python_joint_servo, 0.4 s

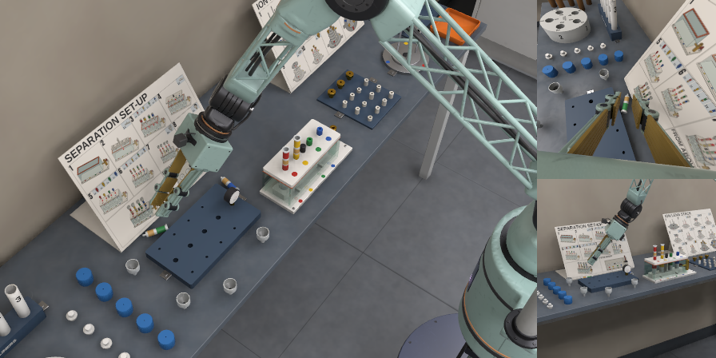R joints -16 46 106 87 29 53, 843 400 111, 24 57 -79, 90 -44 -4, 29. Torso joints 160. Camera 30 1064 1492, 37 -50 -78, -80 -60 1
arm.servo_j([-0.278, 0.811, 1.846, 1.516, 0.500, 0.931])
arm.gripper.move(0.029)
torso.move(0.160)

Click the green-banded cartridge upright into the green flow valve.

arm.servo_j([-0.339, 0.873, 1.831, 1.711, 0.380, 0.832])
